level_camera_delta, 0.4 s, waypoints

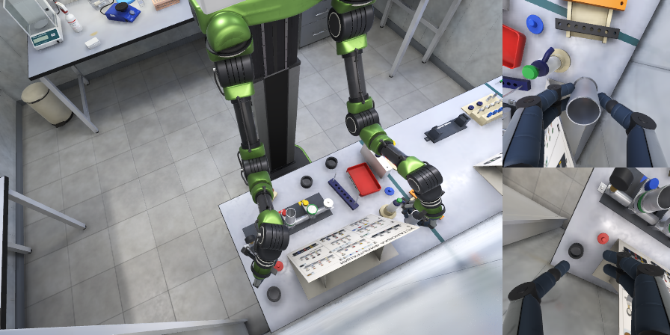R -55 1006 142, 0 100 0, 52 0 85, 48, tips 0 -33 145, 12 32 146, -12 32 146. L 510 1052 326, 1 100 -1, 62 -1 -79, 31, tips 0 23 145, 12 -25 147, -12 -25 146. Base. Camera 1218, -9 87 48, 99 10 0

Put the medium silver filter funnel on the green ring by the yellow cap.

R500500500500500500501t500500500i500500500m500500500 L442427568501503500485t500489496i500511497m500509497 B500500500
